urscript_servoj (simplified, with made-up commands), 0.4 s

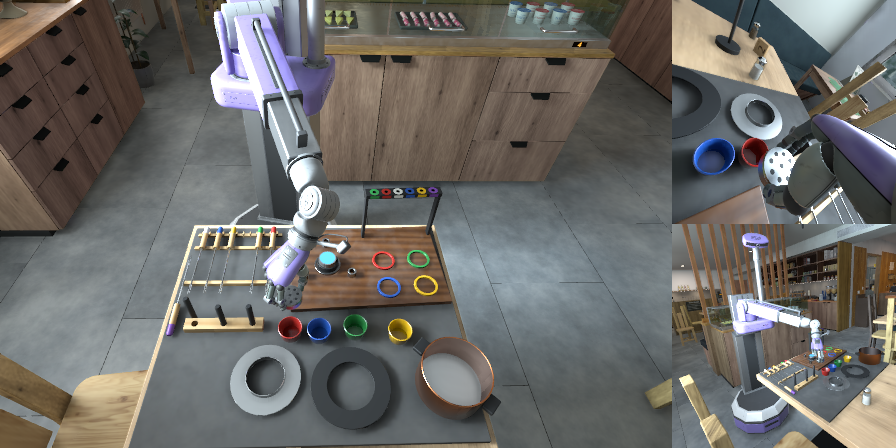R joints -31 77 154 -37 -64 77, 682 273 110, 1 0 -100, 84 -54 1, 47, tips 15 14 122, 25 76 123, 6 77 123, -8 28 65, -17 31 57. Torso joints 697. Base. Camera 1129 448 841, -68 -11 -72, -19 98 3
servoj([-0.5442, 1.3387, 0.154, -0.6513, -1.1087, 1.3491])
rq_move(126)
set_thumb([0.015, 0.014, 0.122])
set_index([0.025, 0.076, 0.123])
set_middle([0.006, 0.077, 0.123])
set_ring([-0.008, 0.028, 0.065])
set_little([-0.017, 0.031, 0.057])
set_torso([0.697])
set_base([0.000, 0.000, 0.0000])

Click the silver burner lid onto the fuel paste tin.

servoj([-0.6917, 1.3179, 0.105, -0.6722, -1.1937, 1.4962])
rq_move(167)
set_thumb([0.019, 0.054, 0.109])
set_index([0.022, 0.054, 0.119])
set_middle([0.005, 0.056, 0.116])
set_ring([-0.008, 0.028, 0.063])
set_little([-0.016, 0.031, 0.058])
